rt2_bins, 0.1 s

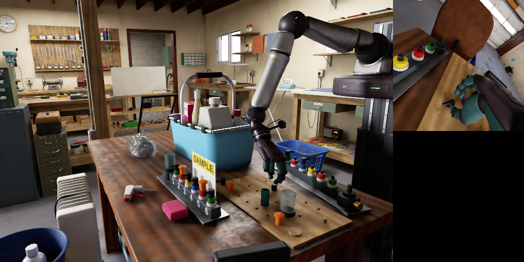R 532 -5 57, 0 0 -100, 15 99 0, 26, tips 15 26 124, 23 68 125, 6 67 125, -10 41 65, -21 39 60. Base. Camera 1165 652 435, -44 -87 -22, -89 45 -3

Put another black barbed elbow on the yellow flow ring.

0 128 128 125 128 128 129 185 128 128 128 128 128 128 128 128 128 128 128 128 128 128 128 128 128 128
